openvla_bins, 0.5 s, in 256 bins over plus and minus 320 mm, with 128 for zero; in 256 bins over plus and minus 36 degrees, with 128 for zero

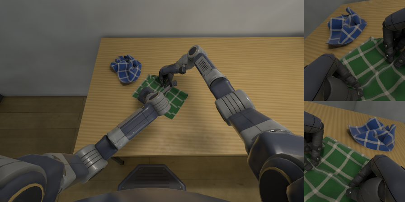R 65 -88 814, -13 72 68, -89 -38 23, 0, tips 16 38 126, 16 54 126, 6 43 74, -10 41 66, -21 39 59. L 4 -13 771, 23 28 93, 69 63 -36, 0, tips 15 -36 125, 17 -49 125, 6 -44 67, -9 -40 59, -21 -40 53. Base. Head 0 60. Camera 1479, 0 -50 -87

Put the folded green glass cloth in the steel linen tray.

128 124 121 131 126 132 0 130 140 120 131 116 119 128 128 126 128 128 126 128 128 126 128 124 122 131 127 131 0 128 128 128 128 128 128 128 128 127 128 127 127 128 128 128 128 128 128 128 128
